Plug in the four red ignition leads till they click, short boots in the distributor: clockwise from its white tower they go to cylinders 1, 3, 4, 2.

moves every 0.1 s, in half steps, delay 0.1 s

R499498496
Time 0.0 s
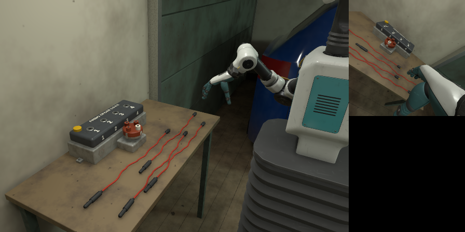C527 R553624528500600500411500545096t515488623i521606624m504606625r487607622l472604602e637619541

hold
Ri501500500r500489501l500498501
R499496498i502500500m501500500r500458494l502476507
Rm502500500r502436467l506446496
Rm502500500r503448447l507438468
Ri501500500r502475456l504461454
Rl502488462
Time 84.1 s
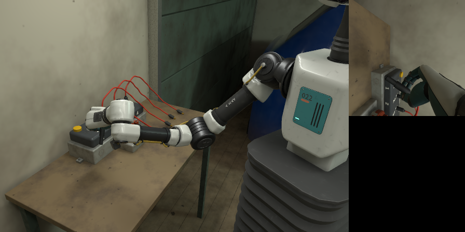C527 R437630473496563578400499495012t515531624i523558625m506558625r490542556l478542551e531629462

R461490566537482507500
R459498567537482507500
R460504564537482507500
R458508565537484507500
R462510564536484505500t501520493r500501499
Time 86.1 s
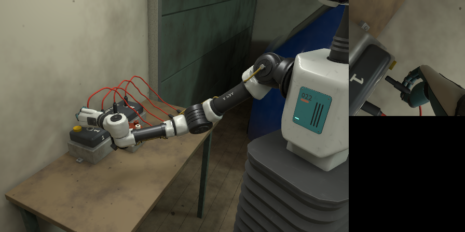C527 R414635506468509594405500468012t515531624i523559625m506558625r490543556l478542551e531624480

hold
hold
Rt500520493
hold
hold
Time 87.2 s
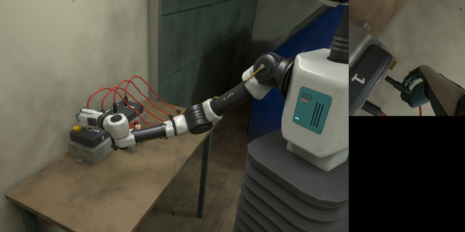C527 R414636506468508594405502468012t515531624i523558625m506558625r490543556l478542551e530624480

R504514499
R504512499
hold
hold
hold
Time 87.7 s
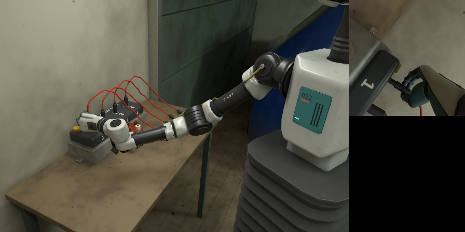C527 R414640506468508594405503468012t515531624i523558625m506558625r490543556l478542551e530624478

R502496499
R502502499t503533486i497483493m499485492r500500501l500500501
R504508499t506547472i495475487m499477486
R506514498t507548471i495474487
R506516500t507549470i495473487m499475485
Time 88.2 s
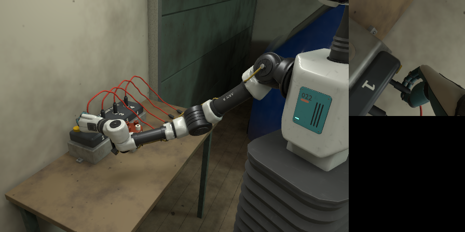C527 R414641506468508594405503468011t514532624i524558625m505558625r490543556l478542551e530624478

R507520502i494473486r500500499
R507526502t508548470
R507522502
R509528501
R510532503
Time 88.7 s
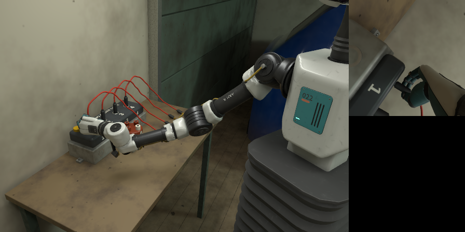C527 R414644506468507594405501468011t513533624i524558625m506558625r490543556l478542551e530624477

R510538503t509548469i495473486l501500499
R507540502
R508534499
hold
R509526501
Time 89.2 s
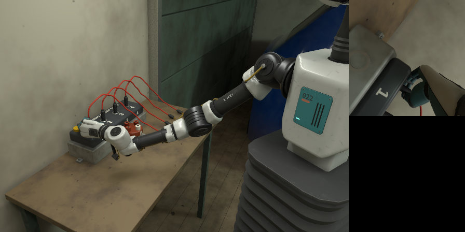C527 R414647506468506594405501468011t513533623i523559625m506559625r490543556l478542551e529624476

hold
hold
hold
R506516500
R504506499
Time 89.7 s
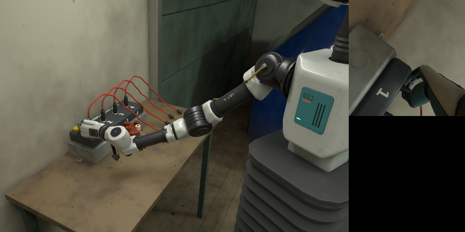C527 R414647506468506594405501468011t512533623i523559625m506559625r490543556l478542551e529624476

R501498497
R501492497
R501492497
hold
hold
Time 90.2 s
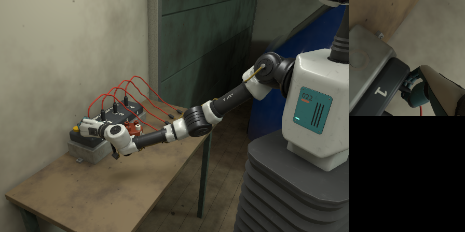C527 R414647506468508594405502468011t514533624i523558625m506558625r490543556l478542551e530624476

Rt505539480i497479491m498480489
Rt501514496i499493498m499493497
Rt499499500i499501500m499501500
Rt498498500i496503500m499503500
R504496499t499496499i498505499m500505499
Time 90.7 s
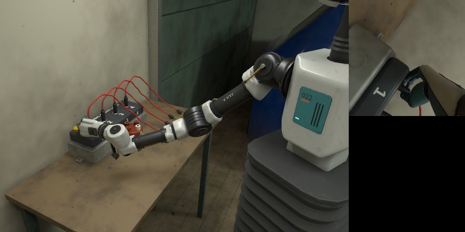C527 R414646506468508594405502468013t515531624i525559626m507559626r490543556l478542551e529624476

Rt500491499i499512499m500512499r500498504l500499503
Ri499510500m500510500r500499504
Rt501496500i500506500m500506500r500498507l501498506
Rt501500501l500499503
Rr500500504
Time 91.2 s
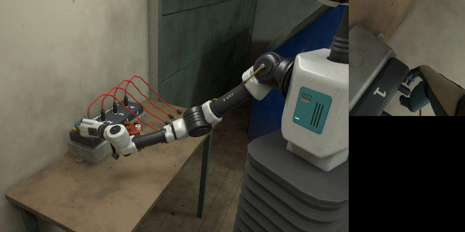C527 R414646506468508594405503468034t514522623i523570625m507570625r490541560l478540554e529624476

R504496499r500500502l500500502
Rt500501500r500500502
R504494494r500500502
R511490479r500500502l500500502
R520486462
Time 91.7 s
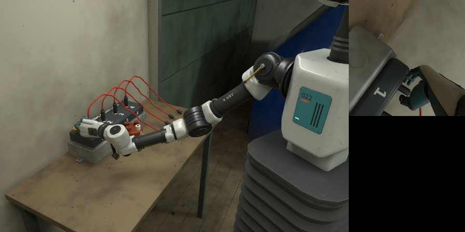C527 R414646505468508594405503468032t515523624i524570625m507570625r490541565l478540558e530625476

R524482457497504493500
R526482462492506484500l501500501
R527482469486510475500
R527484475483512468500
R528484477480512465500
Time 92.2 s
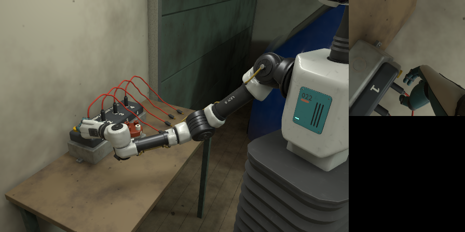C527 R419644497473515595405510471032t515523624i524570625m507570625r490541566l479539560e533628474

R528484477480512465500
R528486479480512465500
R526484479480512465500i500501500
R527484481481504467500t501507499i500498500m499497500r500500499l500500499
R527484481480496469500t500501500i500498500m500499500l500499500
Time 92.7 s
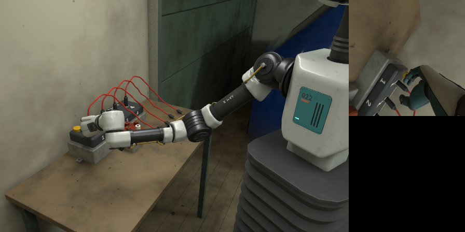C527 R426642492490537593409535476032t515523624i524570625m507570625r490541566l479539560e528625469

R528486483479486472500t501509498i500496499m500496499l500500499
R528486485479478474500t499498500i500500501m500500501l500500501
R529488487478474476500i500501501m500501501
R527486486478474476500r500500501
R527486486478474476500t500498501
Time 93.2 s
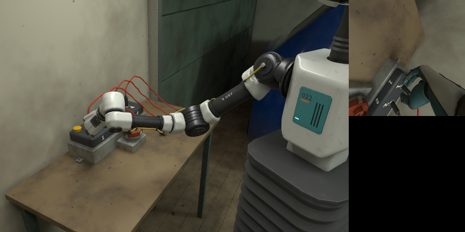C527 R433640487490554583424550458027t515527624i524569626m506568625r490540566l479539560e527622476

R527486486477474474500
R527488486477474474500
R525486486477476474500
R525488486478476476500
R525488486476474477500
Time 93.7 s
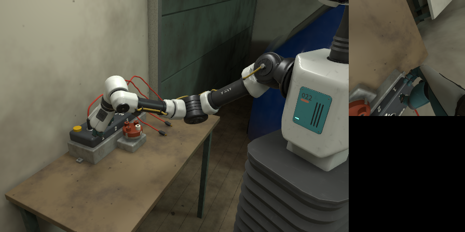C527 R439638483486572567451554432029t515525624i524569626m506569626r490540566l479539560e526614489

R523488487478470481500
R522488490478468487500
R519492493478466493500
R519492495477464496500
R519492495478464498500
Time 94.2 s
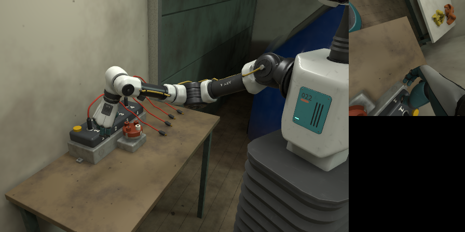C527 R443637480481584551475546415029t515525624i524569626m506569626r490540566l479539560e528606501

R517490494478464498500
R517492494478464498500
R515492494478464498500
R515492494478466498500
R515492494478464498500
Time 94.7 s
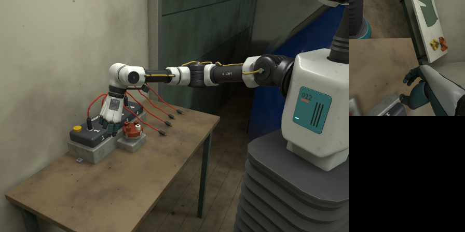C527 R447636478471592527505530405029t515525624i524569626m506569626r490540566l479539560e531590514

R517494494480464497500
R517494494480464497500
R515492494480466497500
R513494495481468496500
R512494493484472497500
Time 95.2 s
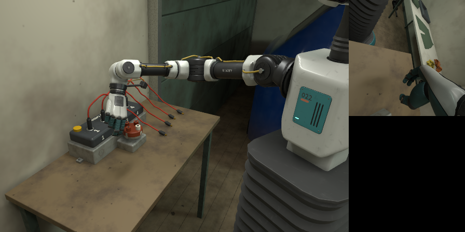C527 R450635476469595501535512407029t515525624i524569626m506569626r490540566l479539560e531586515

R511496494487476499500
R509496496491484499500
R507496497495490498500
R506496498497494499500
R504496499497496499500
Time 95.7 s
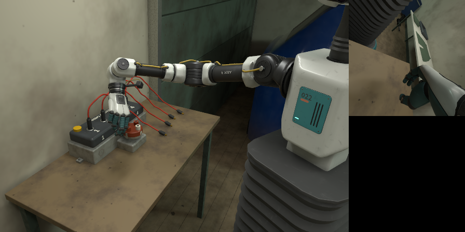C527 R452635474472595485552502414029t515525624i524569626m506569626r490540566l479539560e528590511

R504498499498496501500
R504496499498496501500
hold
R504496499
hold
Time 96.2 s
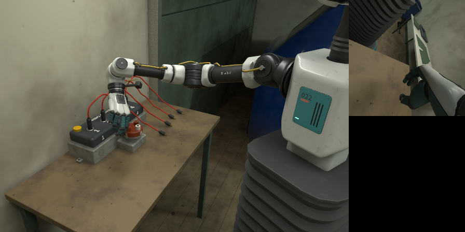C527 R452635474472594482554500416029t515525624i524569626m506569626r490540566l479539560e528591511

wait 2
B500499497
B501496490
B503492478
B504487466
B504482454
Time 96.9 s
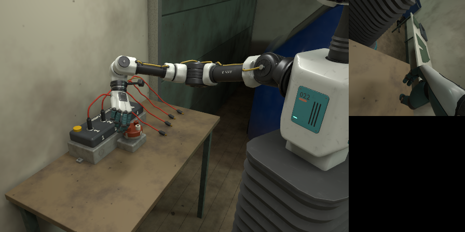C527 R453635481471594484551501414029t515525624i524569626m506569626r490540566l479539560e529591514

B505477443
B506475435
B507472429
B507470423
B507469419
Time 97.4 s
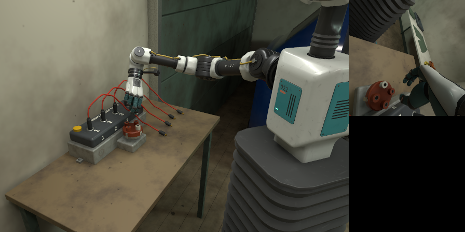C527 R463635529468594491528500404029t515525624i524569626m506569626r490540566l479539560e546591543

B506468417
B507468417
B507469419
B507471423
B506472429
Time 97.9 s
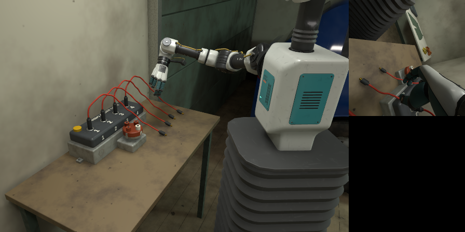C527 R487635575467594500502500400029t515525624i524569626m506569626r490540566l479539560e568591564

B505476439
B505479446
B504484456
B503488467
B502493481
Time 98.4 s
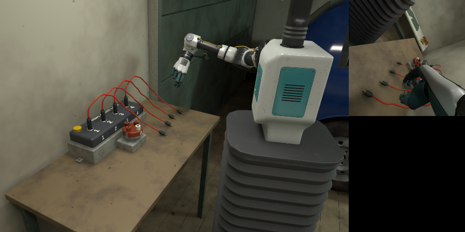C527 R512635605467594506482500402029t515525624i524569626m506569626r490540566l479539560e592591579

hold
hold
R500500496 B500500500
R506520498
R509544501
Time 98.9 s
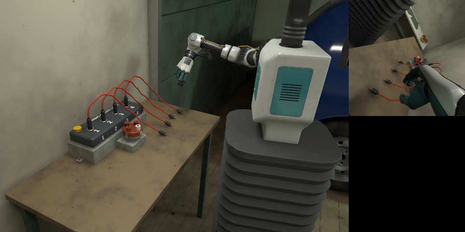C527 R516636607468594507480500402029t515525624i524569626m506569626r490540566l479539560e596591581

R514572503
R513586501500502500500
R515596501
R513592499
R508584499
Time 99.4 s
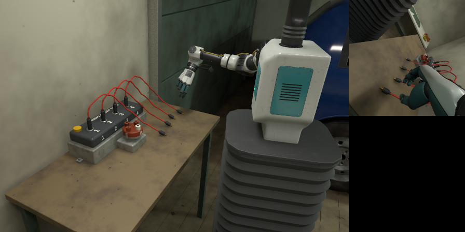C527 R519655609468594507479500402029t515525624i524569626m506569626r490540566l479539560e595598578

R502570499499502498500
R496554500
R494538500
R494522500
R495514498
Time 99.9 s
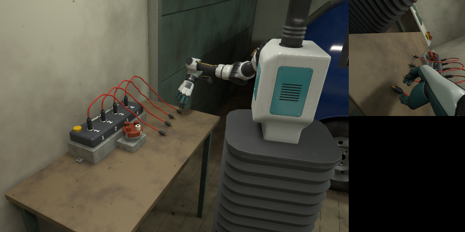C527 R518671609469595506478499402029t515525624i524569626m506569626r490540566l479539560e587608573

hold
hold
hold
hold
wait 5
R493508494503498503500
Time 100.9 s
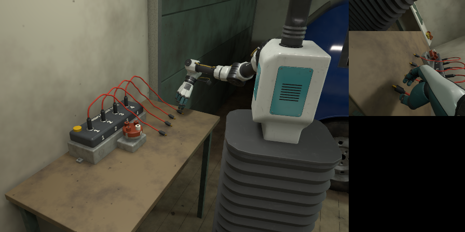C527 R518673610469595507478500402029t515525624i524569626m506569626r490540566l479539560e585609572

R485520493
R482526492501498504500
R485522495
R490518497
R495512498
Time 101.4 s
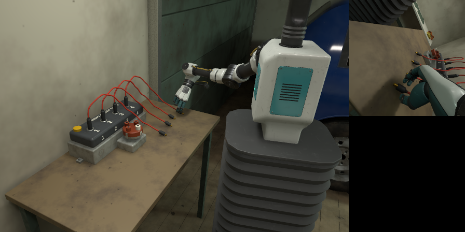C527 R514678609466594507480500402029t515525624i524569626m506569626r490540566l479539560e579611570

R499504496
hold
hold
Rt500505500i500494500m500494500
hold
Rt500505500i500493500m500494500
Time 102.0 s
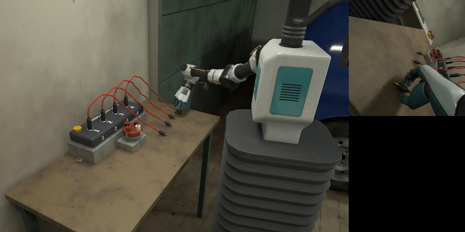C527 R513680609467594507480500402028t515526624i524568626m506568626r490540566l479539560e575610569

Rt500505500i500493500m500494500
Rt500504500i500493500m500494500
Rt500502500m500494500
Rt500499500i500499499m500494500
Rm500494500
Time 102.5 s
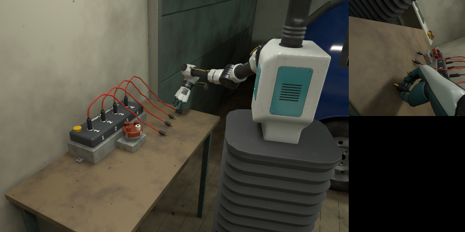C527 R513680609467594507480500402013t515531625i524560627m506558626r490540566l479539560e575610569

Rt501510497i499493498m500497498r500500499l500500499
Rt502523493i498488497m499494496r500500497l500500497
Rt502523492m499494495l501500497
Rt502523492i497487495m499491494r500500497
Rt503523491i497485494m499489494r500500497l501501497
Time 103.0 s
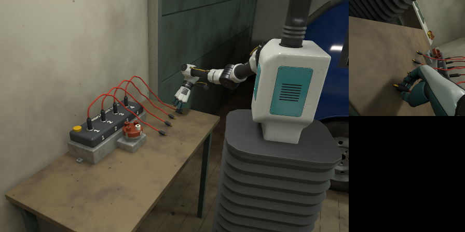C527 R513680609467594507480500402010t514533624i525558626m506556626r490540564l479539558e575610569

Rt503523491
Rt504524491r500500497
Rt504525491r500500497l500500498
Ri496485494m500488494l500500498
R502492495t504526490r500501497l500500498
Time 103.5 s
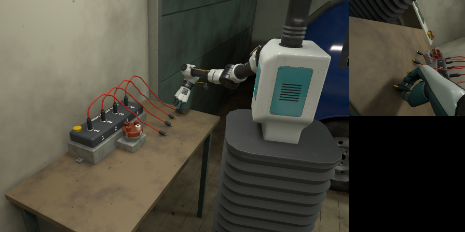C527 R513680609467594507479500402009t513533624i525558626m505556625r490540560l479540555e575610569

R502482495t505527489i495484494l500501498
R500466494501500502500t505528489m499487494
R498444488501500504500r499501499
R488432475502502510500t505529488i497482493r499501499l500501499
R474428454501504521500t505531487i497481492m500486493
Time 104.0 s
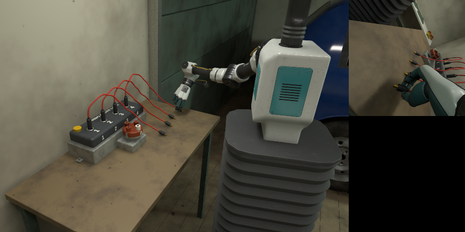C527 R513674609466594508479500402009t513533624i523558626m505555625r490541557l479541552e581610570

R460432434499504530500t505532486i496481492m500486492r500501499
R451432422499504537500m500485492
R447434415500504540500
R444436414500504539500
R442438415499504537500
